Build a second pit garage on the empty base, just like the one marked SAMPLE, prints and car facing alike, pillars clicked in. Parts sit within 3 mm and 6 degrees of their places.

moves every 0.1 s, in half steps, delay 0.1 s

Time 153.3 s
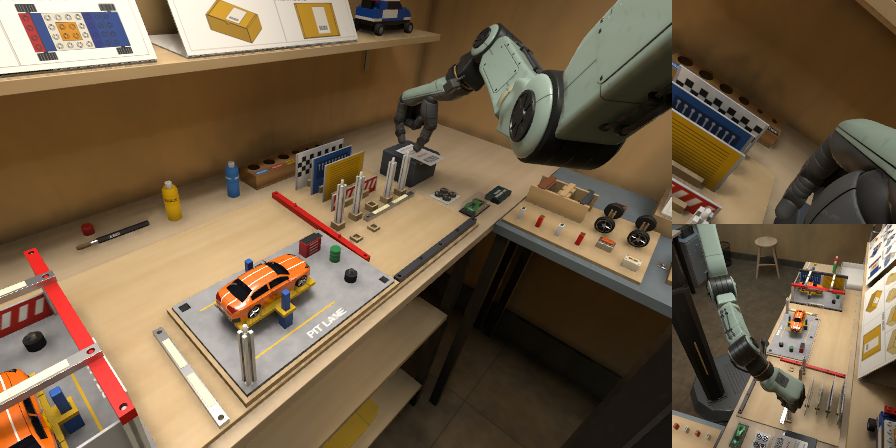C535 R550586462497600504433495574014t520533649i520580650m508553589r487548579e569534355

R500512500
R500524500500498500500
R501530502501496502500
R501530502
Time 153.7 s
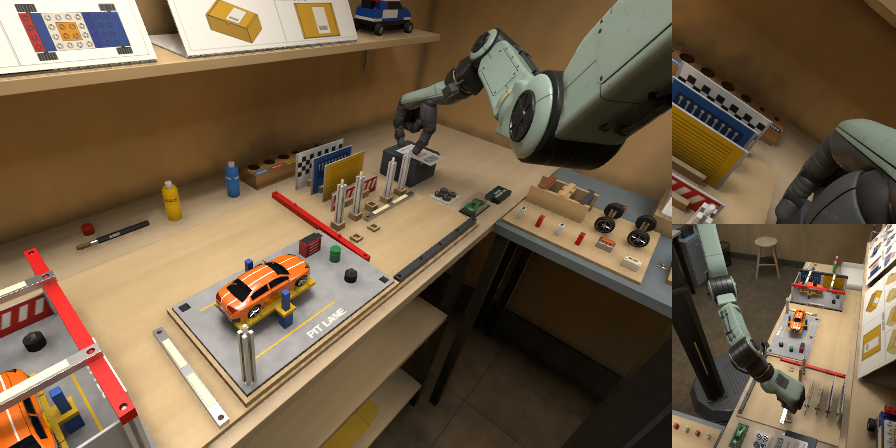C535 R550588462497600504433495574014t520533649i520580650m508553589r487548579e569534355

R500532500
R500532500500500500500t500502500i500498500
R500530500t500505500i501494500
R499524498t500505500
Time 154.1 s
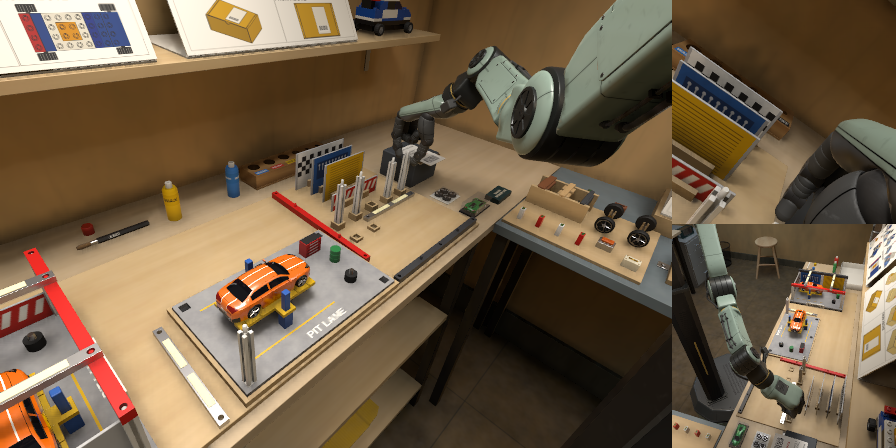C535 R550596463496600504432494573014t520533649i520579650m508553589r487548579e569533356

R499514498t500505500i501494500
Rt499505500i500494500
Rt499505500i500495500
Rt500505500i501494500
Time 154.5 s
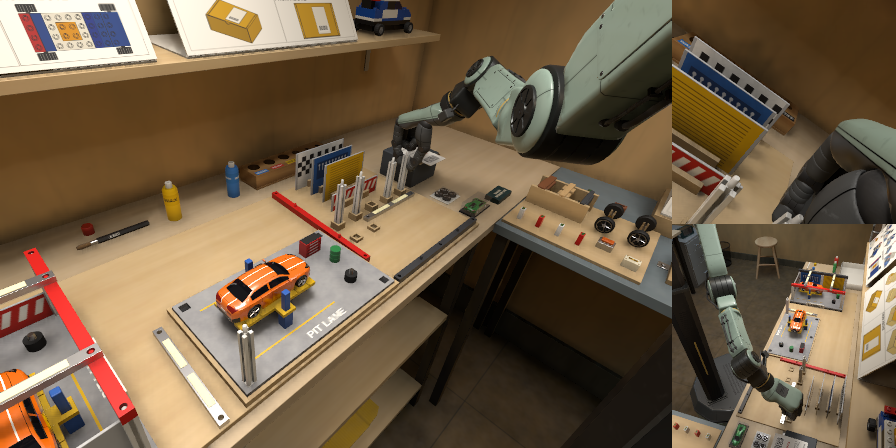C535 R550599462496600504432494573004t520540649i521572650m508553589r487548579e569533356

Rt501503499i501496499
R500498500t501507497i501492497m500499498r500501498
R500490500t502512495i502488495m500500496r500500496
R500478500t502513496
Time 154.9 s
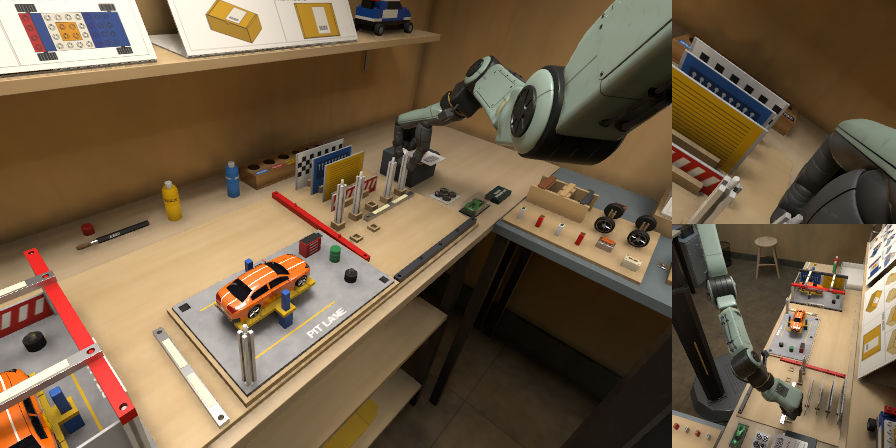C535 R550599462496600504432494573001t519541649i522570651m508553589r487548579e569533356

R500474500t501513496i502488496m500500496r500500497
R500478500m500500496r500500497
R500488500r500500497
Rm500500496r500501497
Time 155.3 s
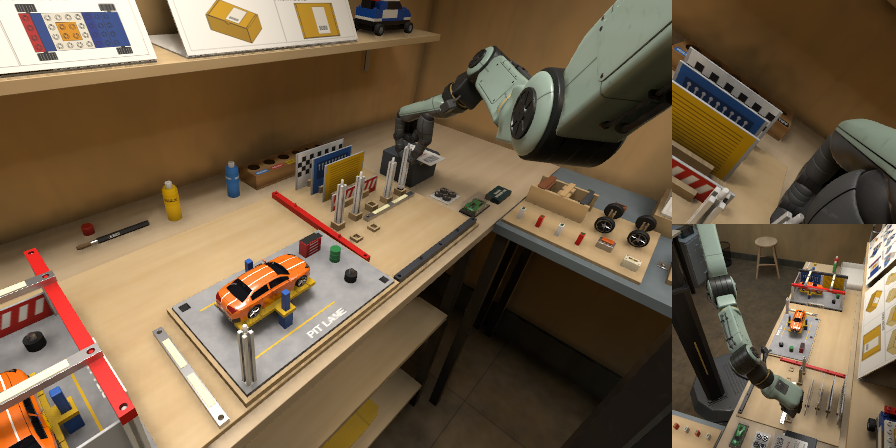C535 R550594463496600504432494573000t519542648i522569650m508553583r487549574e569533356

Rm500500496r500501497
hold
R499496498t502513497m500500497r500501497
R497482490
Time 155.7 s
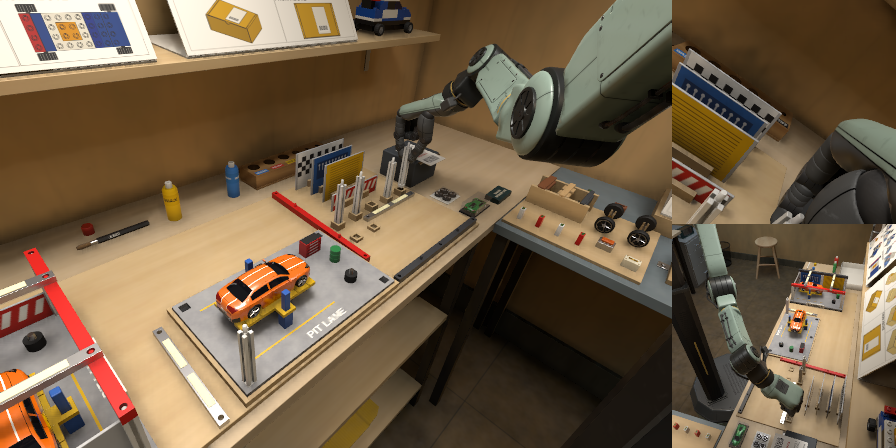C535 R550594463496600504432494573000t519542648i522569650m508553579r487549571e569533356

R497468479m500501497r500501498
R492468455r500501498
R487472435
R482482417
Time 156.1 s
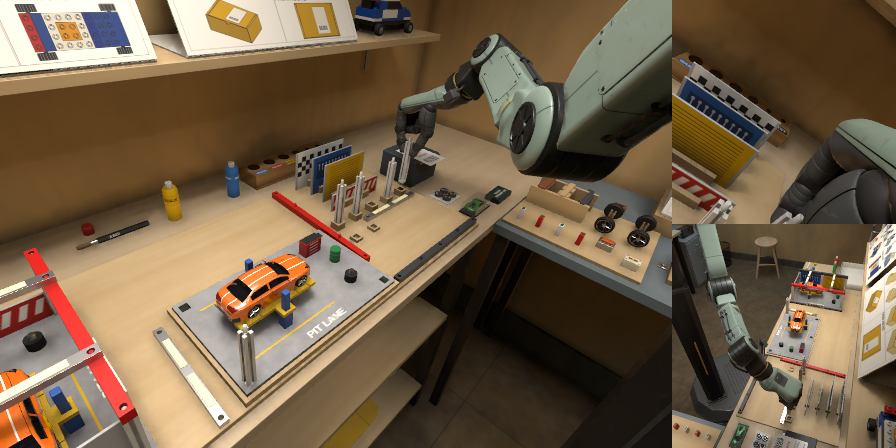C535 R549588458496600505432494573001t519542649i522569650m508554576r487551568e569537351

R481490405
R479498397498502501500
R478498395
R478500395
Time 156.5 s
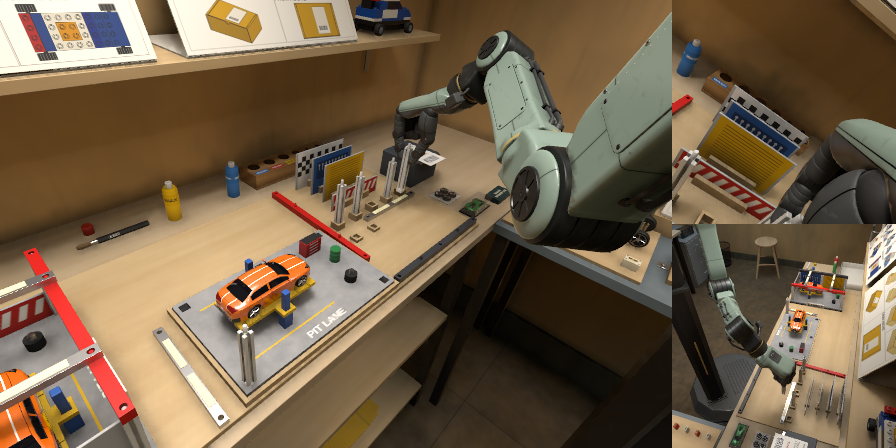C535 R545585441496600505432494573001t519542649i522569650m508554575r487551567e566548332

R478500395498500501500
R480500394
R480498394499500503500
R478498395
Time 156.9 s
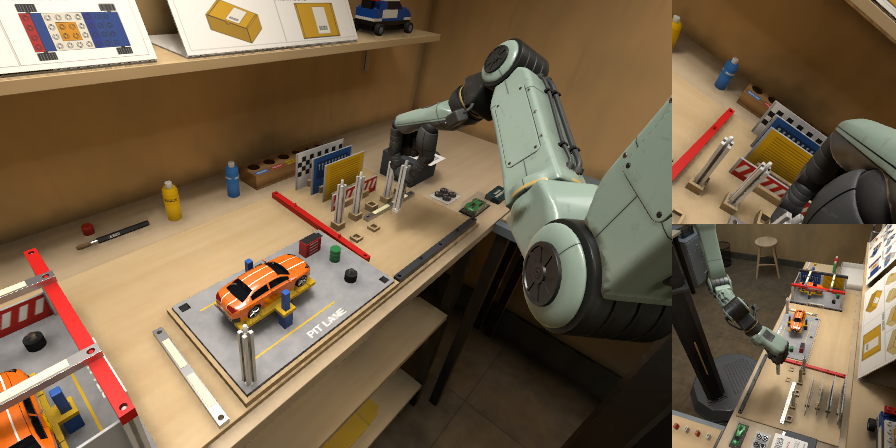C535 R540585415496600506433493574001t519542649i522569650m508554575r487551567e564555310

R478500395498500501500
R479504397
R479508397498502501500
R482520411
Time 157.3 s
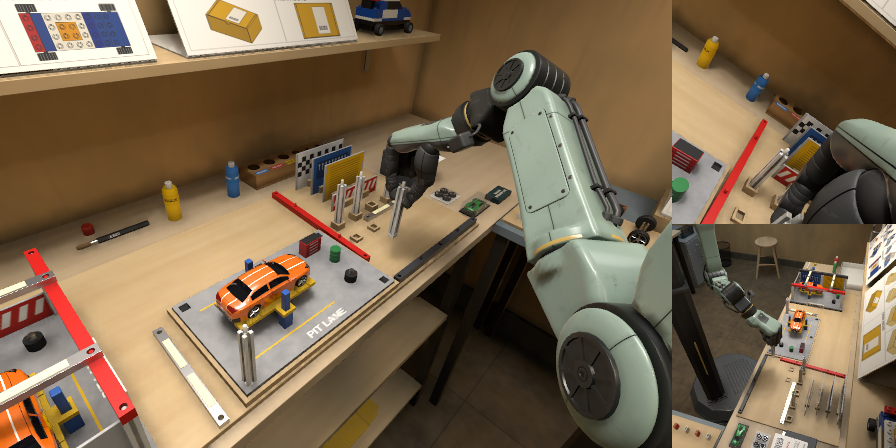C535 R536584395495600506433492574001t519542649i522569650m508554575r487551567e564557288

R486534434
R492540461
R498538486
R499524498
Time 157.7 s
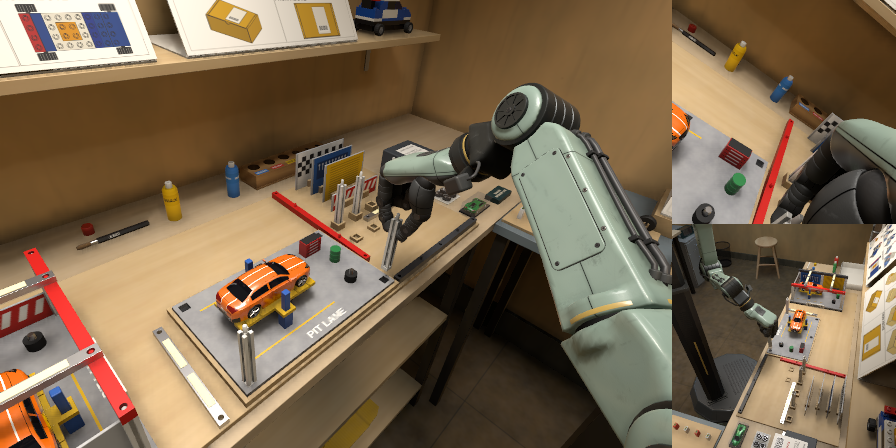C535 R533591377495600506434492575001t519542649i522569650m508554575r487551567e565555270

R500510500
hold
Rt503512496
hold
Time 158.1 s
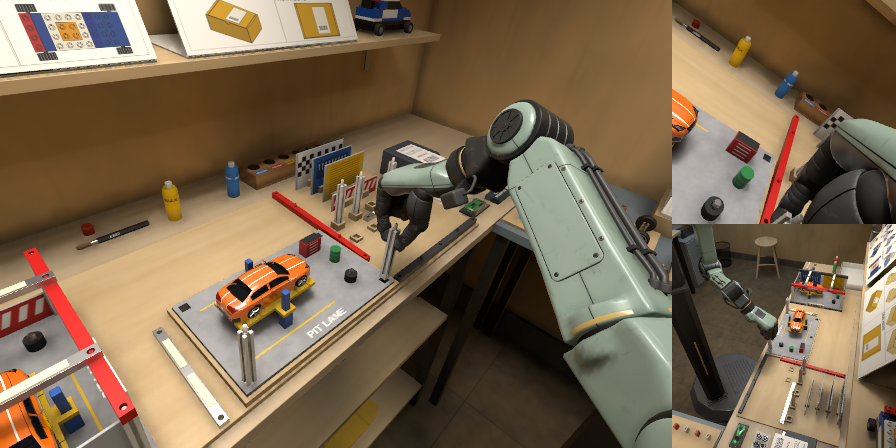C535 R533594376495600506434493575001t519542649i522569650m508554575r487551567e565555269

R498502501
R498504501497500499500
R498506501496500497500
R500508500
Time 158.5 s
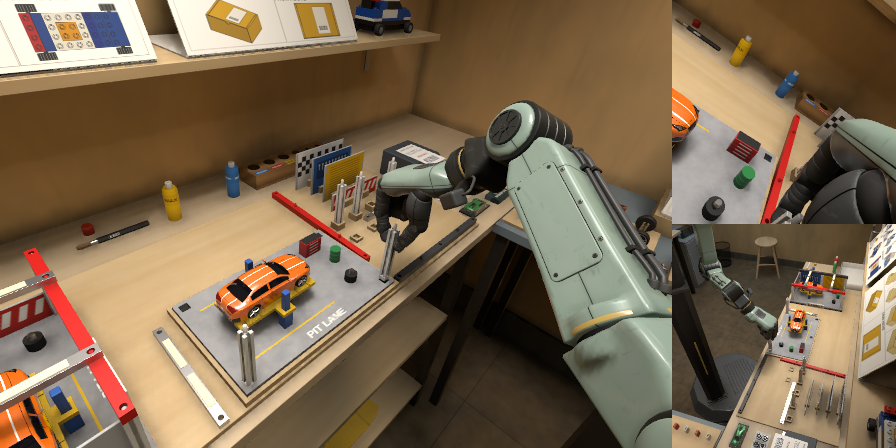C535 R532594376495600505434493575001t520542649i522569650m508554575r487551567e565555270

R499510498
R499510498
R500510500
R502514499
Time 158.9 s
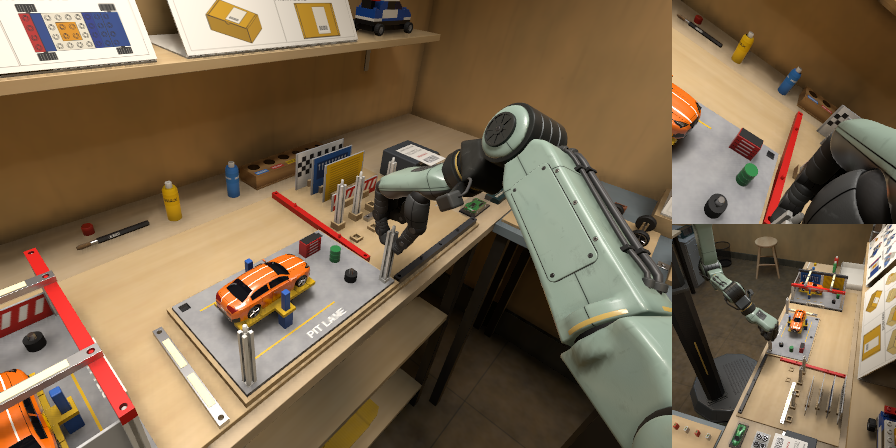C535 R532596376496600504434494575000t520542648i522569650m508554575r487551567e565555270

R500500500
hold
hold
hold
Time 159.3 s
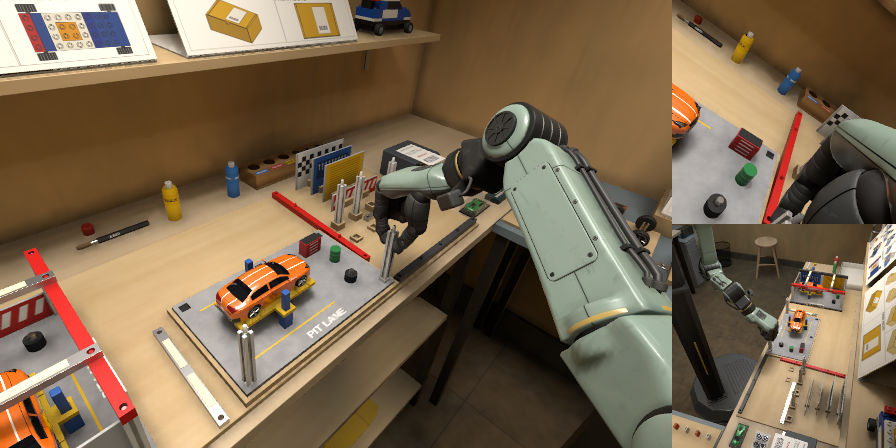C535 R532596377496600504434494575000t520542648i522569650m508554575r487551567e565555270

hold
hold
R501496497
R501492497
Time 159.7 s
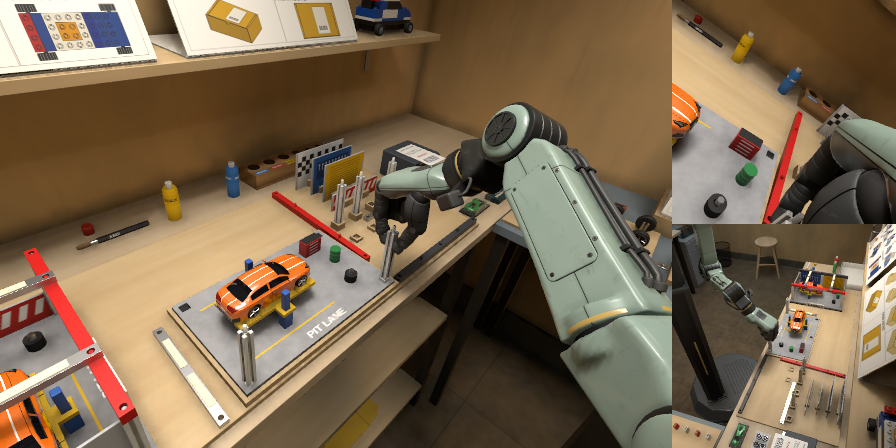C535 R532596376496600504434494575000t520542648i522569650m508554575r487551567e565555270

R500492500
hold
hold
hold
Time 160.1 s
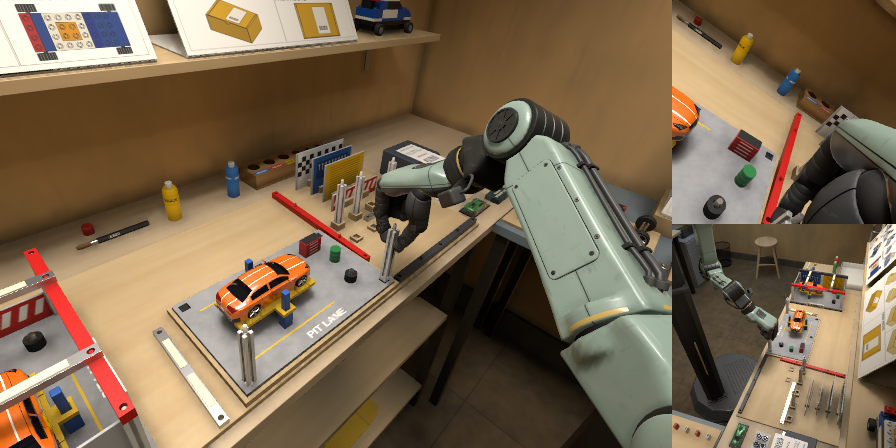C535 R532594376496600504434494575001t520542648i522569650m508554575r487551567e565555270

R500500500503498501500
R500500500503496501500
R502500499503494501500
R500500500503494501500
R500500500
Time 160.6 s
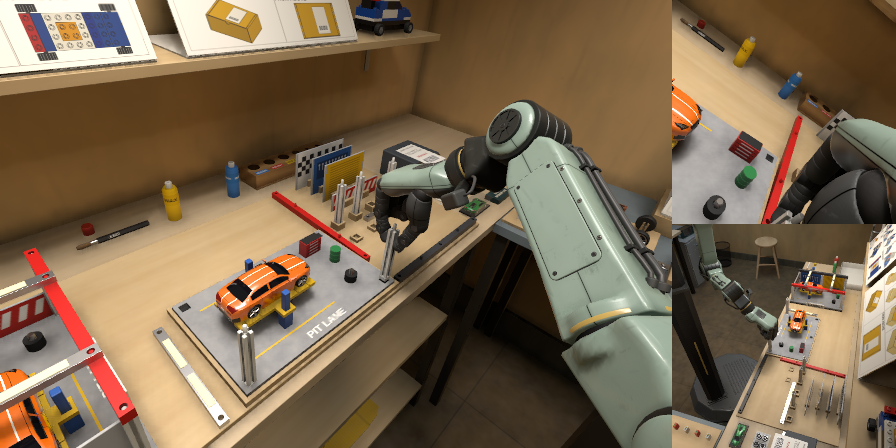C535 R533594376496600506432493573001t520542648i522569650m508554575r487551567e565555270

hold
hold
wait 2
R500504500502500499500
R500506500
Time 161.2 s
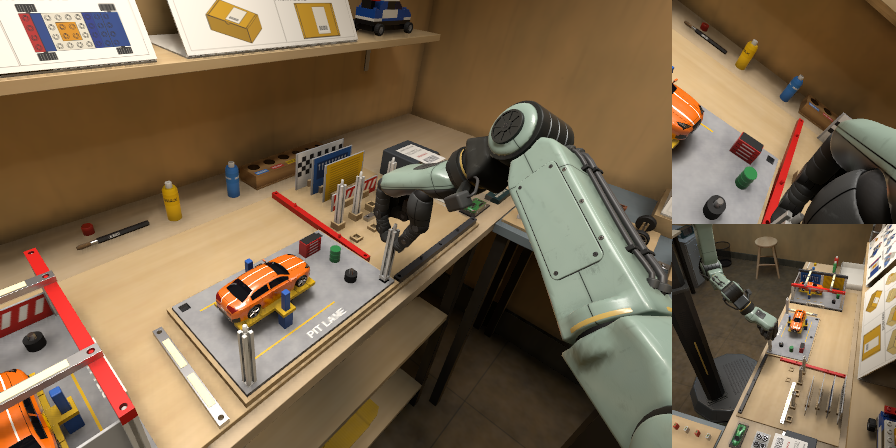C535 R532594376495600506431492572001t520542648i522569650m508554575r487551567e565555270

R502508499
R500508500
R500508500
R500508500t501512497
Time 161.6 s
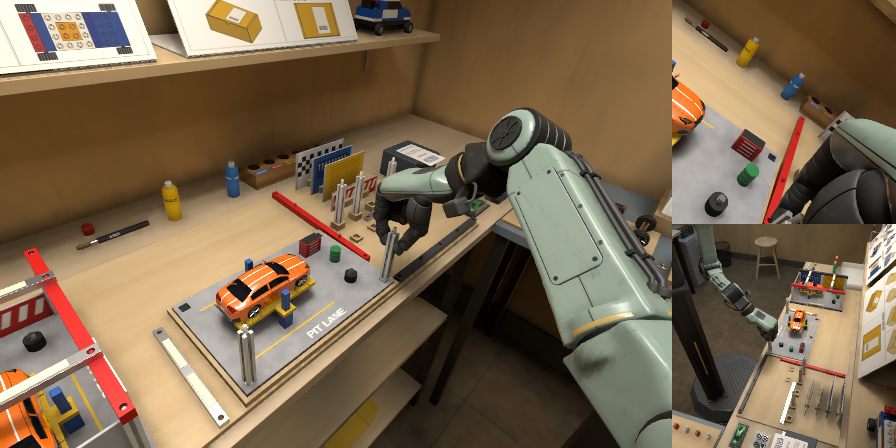C535 R533596376495600507431492572001t520542648i522569650m508554575r487551567e565555269

R500510500
hold
hold
R499506498t501516495i502484494m500500501r500500501
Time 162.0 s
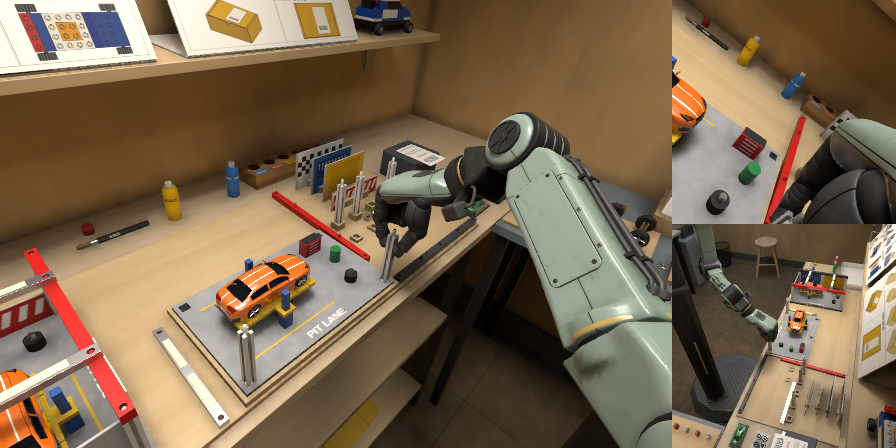C535 R533597376495600507431492572001t520542649i522569650m508554575r487551567e565555269

R500510500t503527489i505473488m500499502r500500502
R500514500t505536483i507464482r500500501
R501516497t505536483i507464481m500500501
R501516497i508463481m500501499
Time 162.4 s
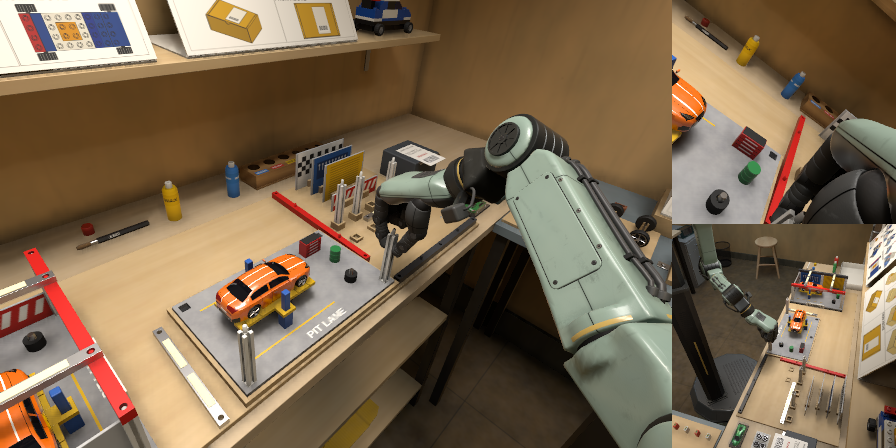C535 R533598377495600508431491572000t520544648i522569650m508553577r487551569e565555269

R499518498i507463481r500501499
R499518498
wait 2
R499514498t503527489i505471487
R499510498t501510497i502490497
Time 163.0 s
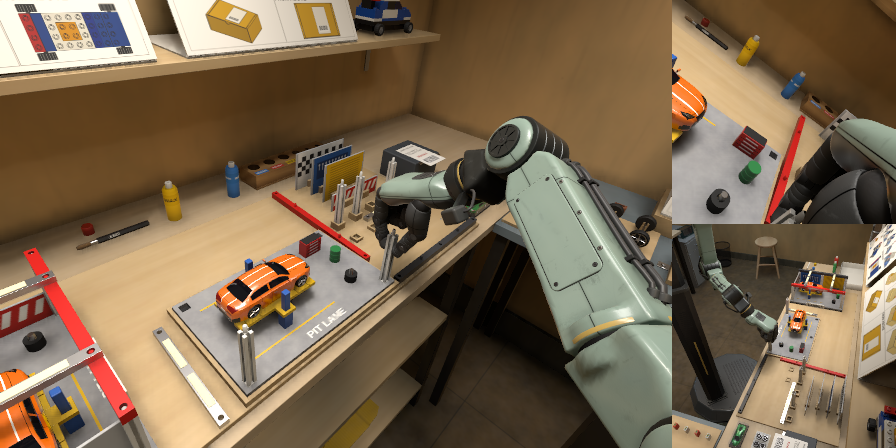C535 R533598376495600508431491572000t519544648i522569650m508554576r487552568e565555269

Rt500499500i499500500
R499510498i499501500
hold
Rt500500499i500500499
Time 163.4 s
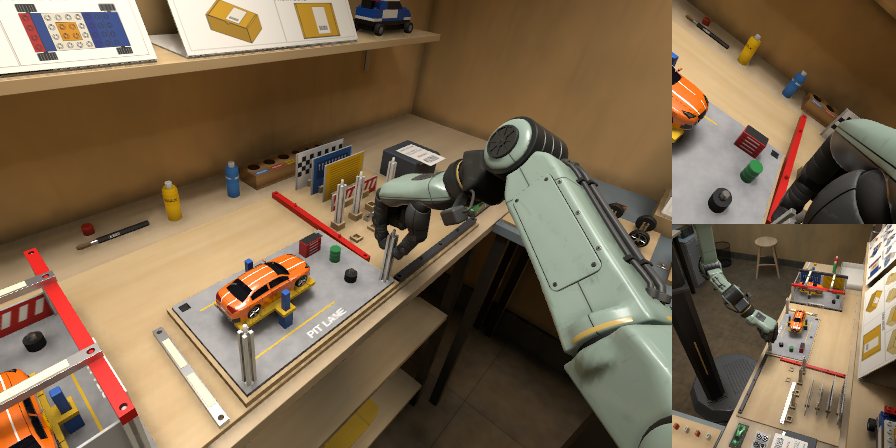C535 R533599376495600507431492572002t519542648i521571651m508554576r487552568e565555269

Rt500498500i500502500
Rt500493500i499507499m500499503r500498503
Rt501490501i499509500m500499504r500497507
Rt501493501i499506500m500499509r500497508
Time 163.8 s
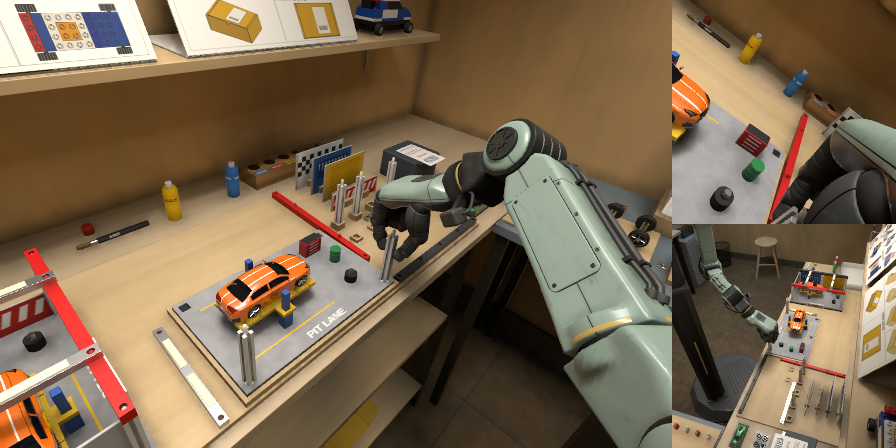C535 R533599376496600507431492572005t519539648i521574650m508554577r487552568e565555269

Rt500497500m500500505r500498507
R500488500r500499505
R500470500t500501500i500499500m500500503
R501456502r500500502
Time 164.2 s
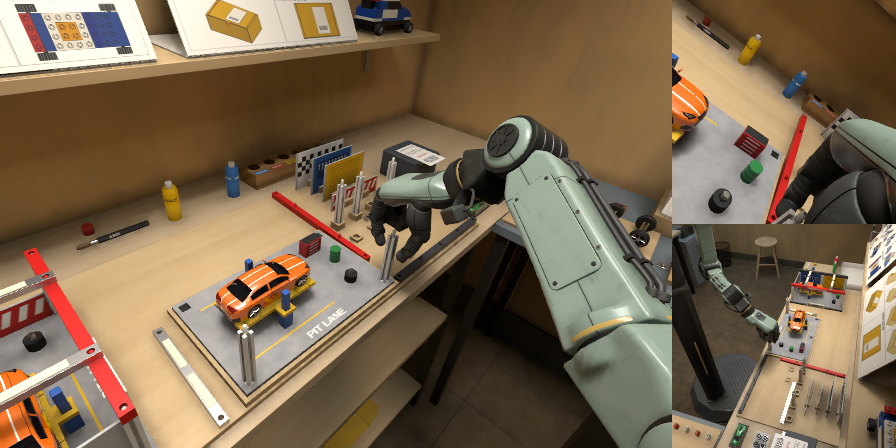C535 R533597376495600507431492572015t519533648i520580650m508553584r487548578e565555269

R501450506
R502458528m500500503
R506476559
R508490585497500499500
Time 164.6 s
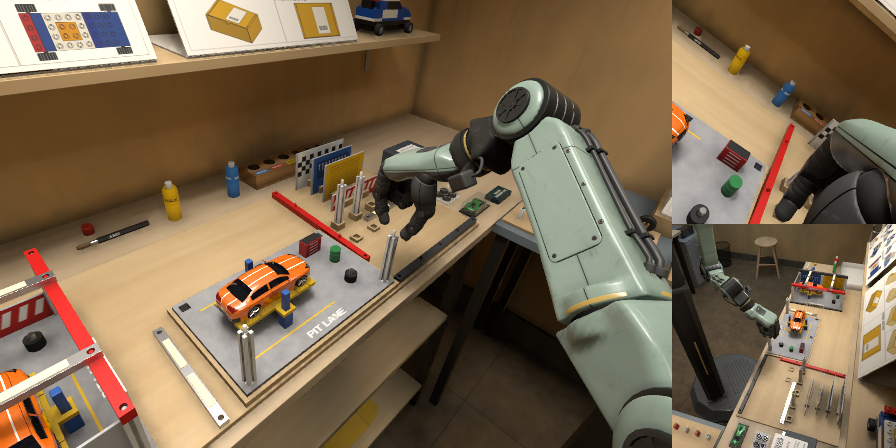C535 R533588379496600507431492572014t519533649i520579650m508553587r487548579e565556273

R508496596m500500502
R510496599
R509494598500502500500
R509494598500502500500
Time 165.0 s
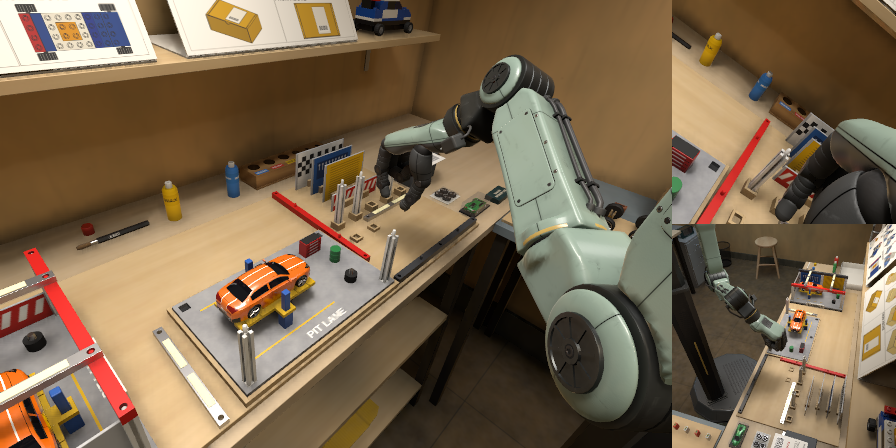C535 R535587402496600505431493572013t519533649i520579650m508552590r487548579e564557295

R509496598
R509496598500502500500
R509496598
R509496598
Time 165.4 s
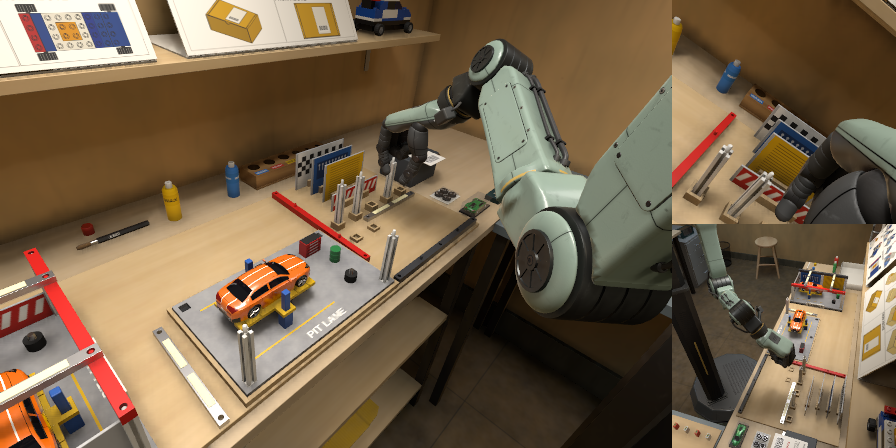C535 R537586423496600504432494573013t519533649i520579650m508552590r487548579e564554317

R509494598501502497500
R509496593
R508498585500500500500
R506506564
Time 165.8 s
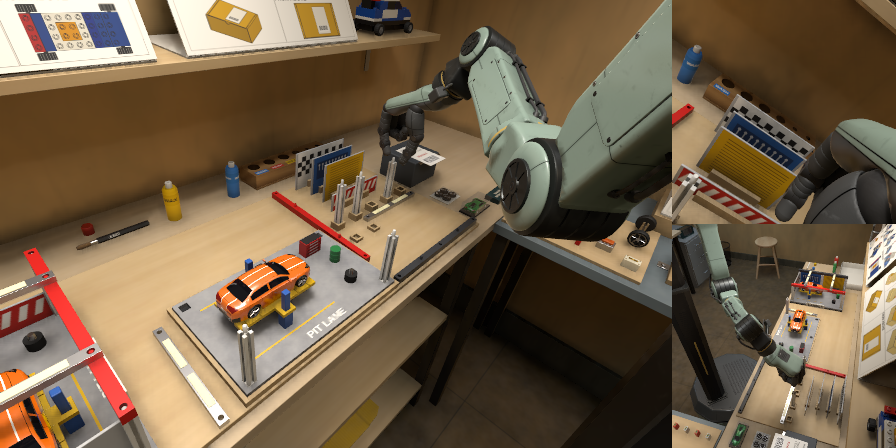C535 R539585444497600503432496573013t519533649i520579650m508552590r487548579e564546337

R505512538
R502512517
hold
hold
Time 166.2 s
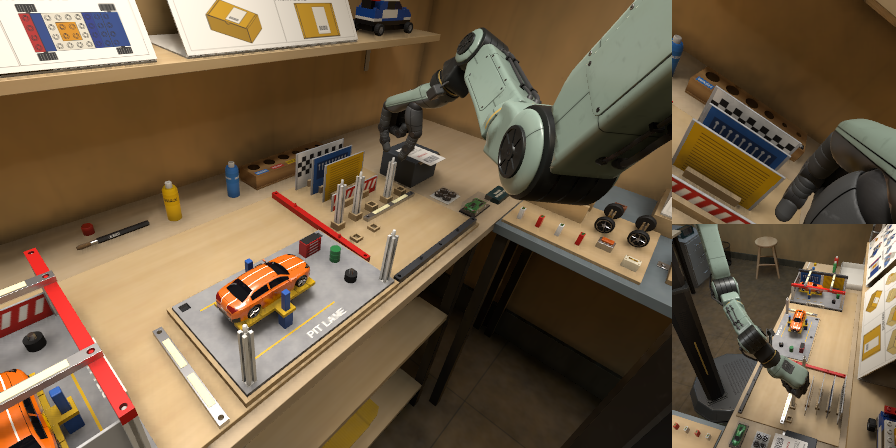C535 R540587452496600503432496573013t519533649i520579650m508552590r487548579e565540346

R499502498502502499500
hold
hold
R502508499
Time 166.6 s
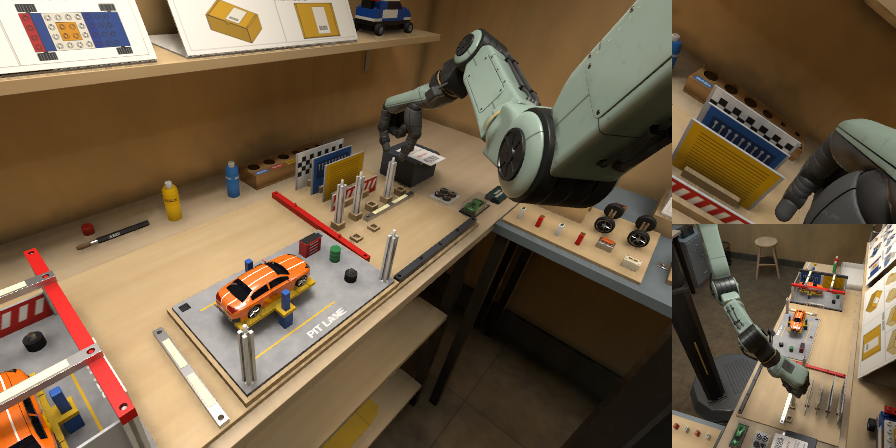C535 R540587452497600504433495574013t519533649i520579650m508552590r487548579e565541345

R504522498
R503534496501498502500
R502538499
R500538500t500504500i500496500
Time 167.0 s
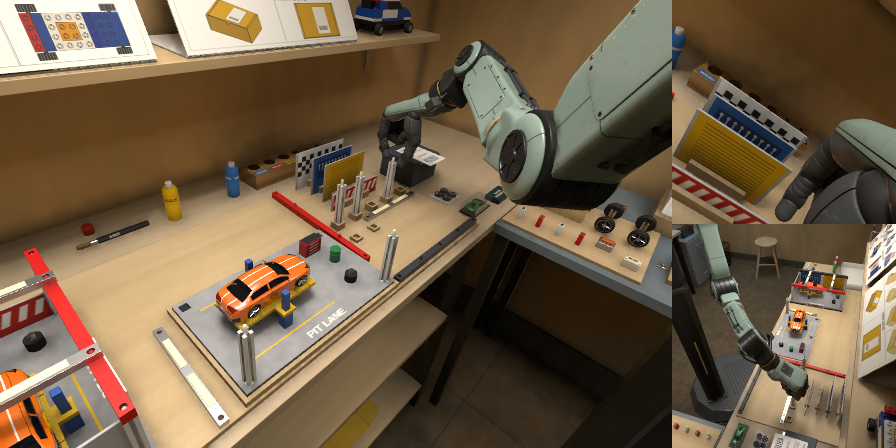C535 R540593452496600504432495573013t519533649i520579650m508552590r487548579e565541345

R500534500t500505500i500495500
R499524498i501495500
Rt500504500i501495500
Rt500504500i501495500
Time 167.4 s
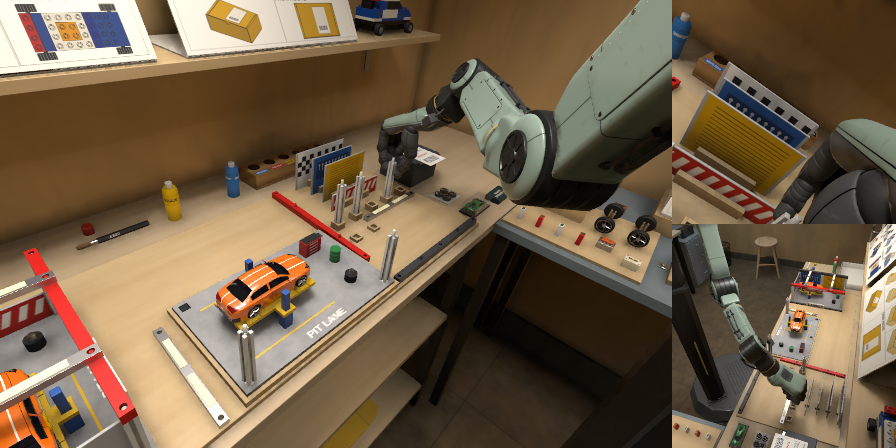C535 R540599452496600504432495573007t520538649i521575650m508552590r487548579e565541345

Rt500504500i500495500
R500500500t500504500i500495500
Rt500502499i500497499
R500494500t500507497i501493497m500500497r500501498
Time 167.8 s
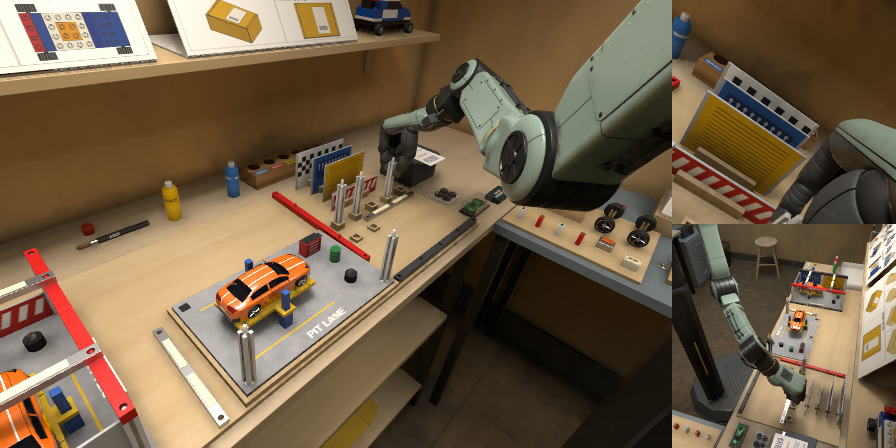C535 R540599452496600504432494573002t520541649i521570651m508552590r487548579e565541345

R500484500t501512496i502489496m500499496r500500496
R500476500i502489496
R499476498m500500496r500500497
R499484498i502489496m500500496r500500497
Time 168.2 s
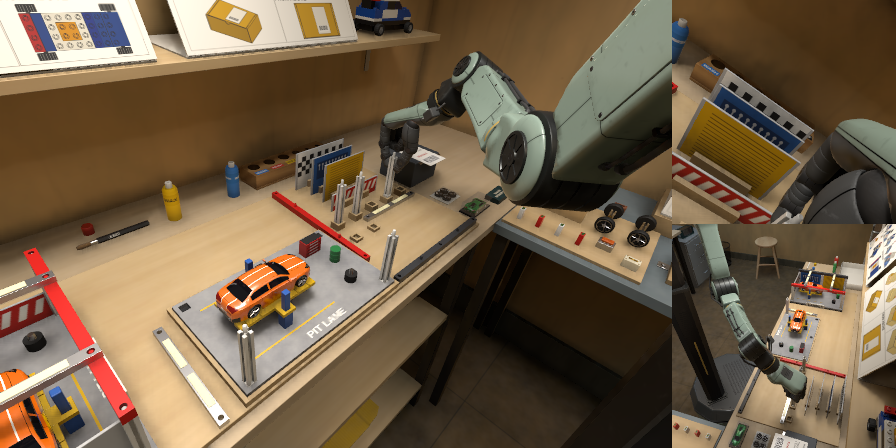C535 R540596452496600504432494573000t519542648i522569650m508552586r487548576e565541345

R500492500m500500496r500500497
Rt501512497m500500496r500501497
Rm500500496r500501497
hold
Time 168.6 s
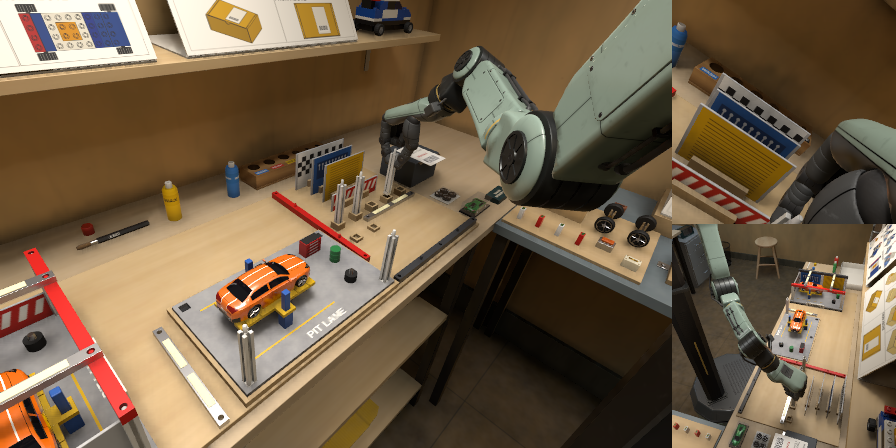C535 R540594452496600504432494573000t519542648i522569650m508552581r487549572e565541345

R500486500m500500497r500501497
R500466500
R499440498t502511496m500501498r500501498
R498418496
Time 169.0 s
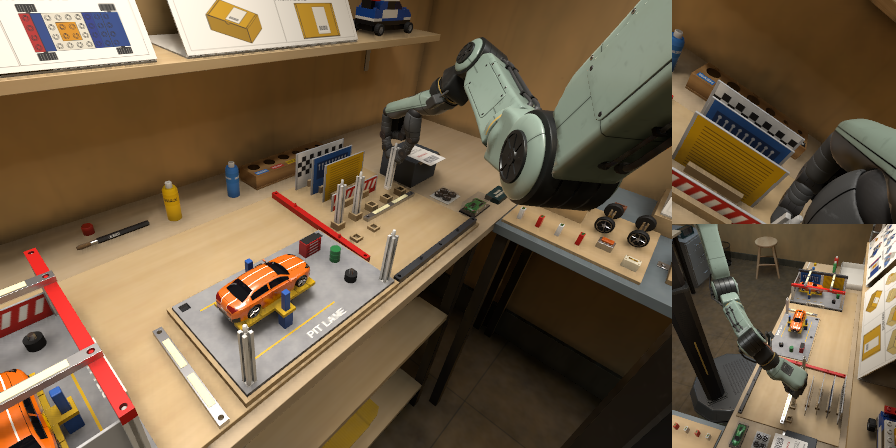C535 R540589452496600504432494573000t519542648i522569650m508552578r487550569e565541345

R488406488m500502498r500501499
R476406474
R458422454
R443448437497502499500
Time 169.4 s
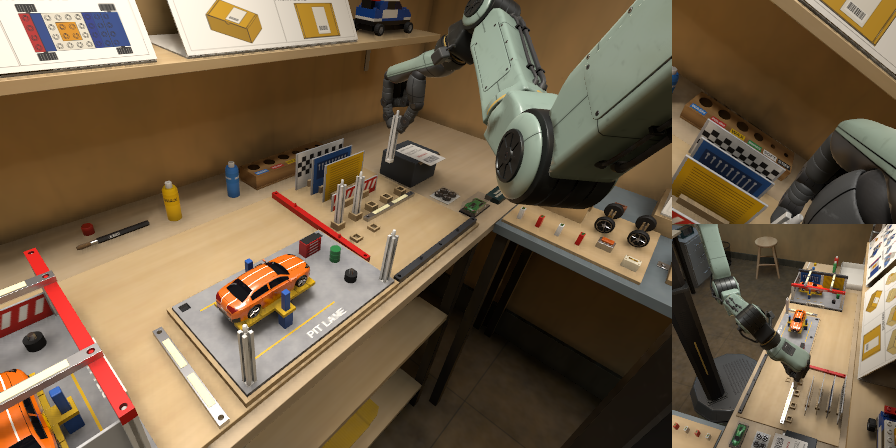C535 R536569448496600505432494573001t520542648i522569650m508554576r487551568e564541345

R432476424
R428498419
R428510419
R430512419
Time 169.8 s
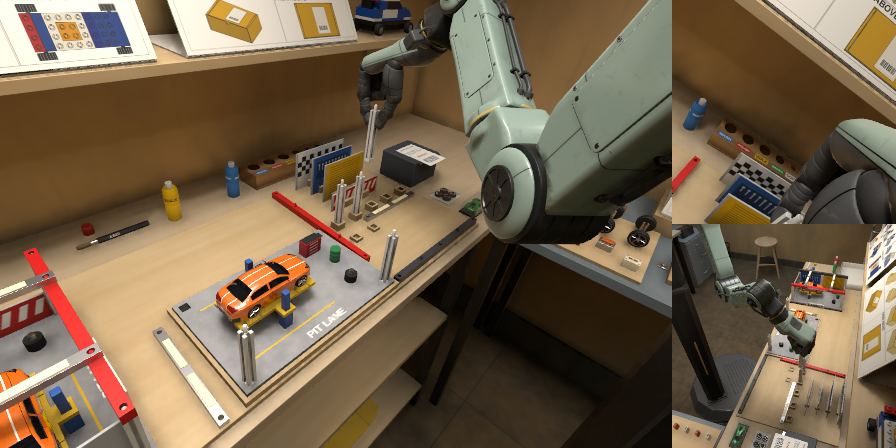C535 R524564433497600504433495574001t520542648i522569650m508554575r487551568e559547335

R430512419
R428514419
R429514421498502501500
R430514420
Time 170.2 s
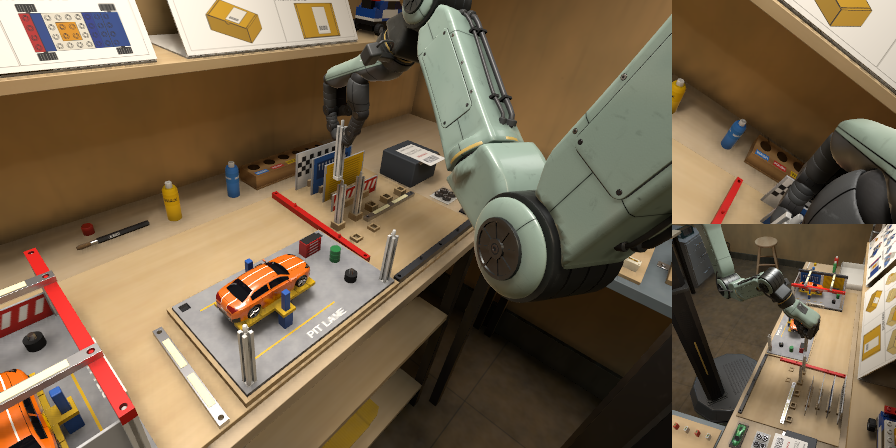C535 R506567413497600504433495574001t520542648i522569650m508554575r487551568e555552321

R430512420
R429512421
R429518421
R431526422497500499500
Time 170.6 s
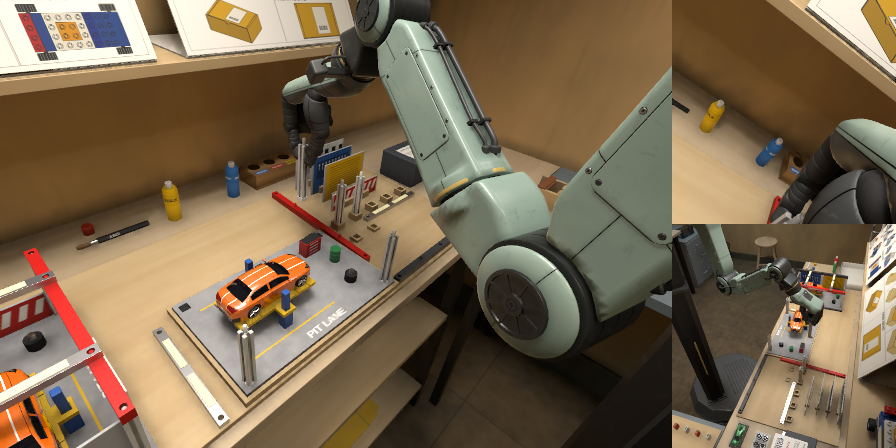C535 R492570398497600504434495575001t520542648i522569650m508554575r487551568e554555309

R439544429
R448564438
R463574456501500502500
R480574476
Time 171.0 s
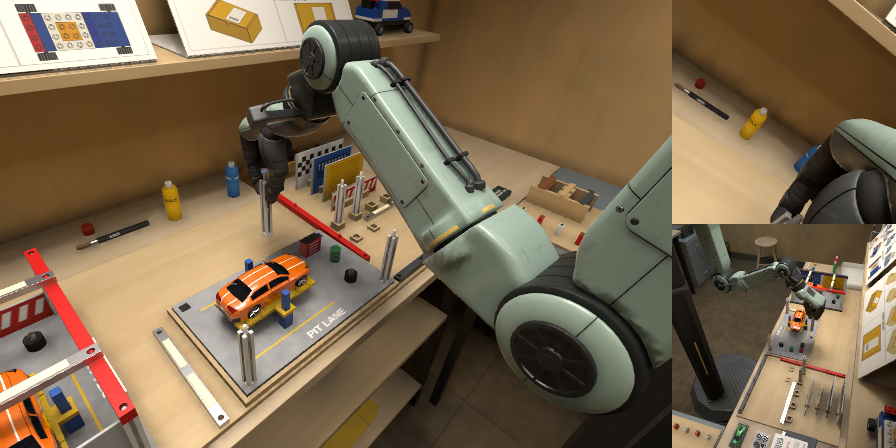C535 R478581381498600503434496575001t520542648i522569650m508554575r487551568e555556300

R491562491
R499544498
R500526500
R500510500
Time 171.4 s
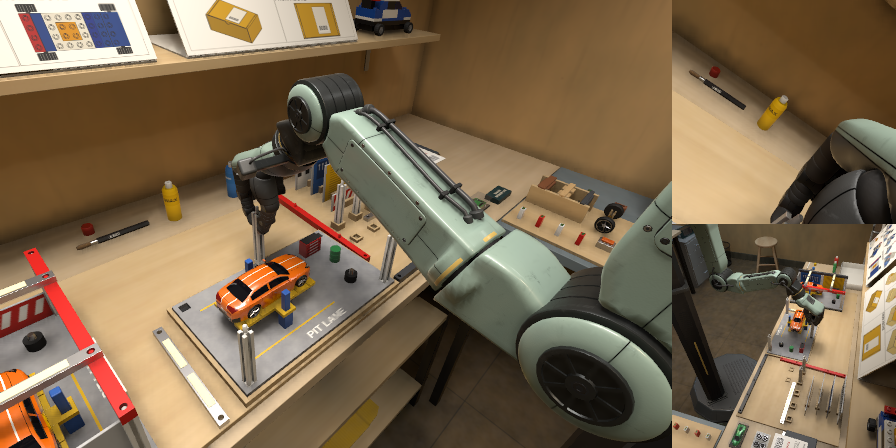C535 R476594379497600503434496575001t520542648i522569650m508554575r487551568e558557296

hold
hold
R503500501
R503502501
R502504499503498501500
